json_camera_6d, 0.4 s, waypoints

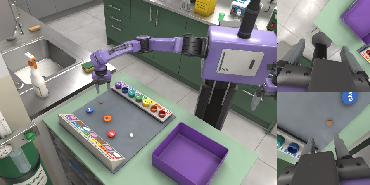R -195 -13 1305, 0 74 68, -100 7 -7, 49. L 493 59 898, -1 74 67, -98 -13 12, 94. Base. Camera 1845, 1 -74 -67
{"right": {"position": [-0.195, -0.013, 1.305], "rotation": [0.099, 0.672, -0.734, -0.995, 0.066, -0.074], "gripper": 0.049}, "left": {"position": [0.493, 0.059, 0.898], "rotation": [-0.175, 0.657, -0.733, -0.985, -0.126, 0.121], "gripper": 0.094}, "base": [0.000, 0.000, 0.000]}

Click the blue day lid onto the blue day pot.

{"right": {"position": [-0.264, 0.055, 1.255], "rotation": [0.100, 0.672, -0.733, -0.995, 0.060, -0.081], "gripper": 0.049}, "left": {"position": [0.494, 0.059, 0.898], "rotation": [-0.175, 0.658, -0.732, -0.985, -0.126, 0.121], "gripper": 0.094}, "base": [0.000, 0.000, 0.000]}
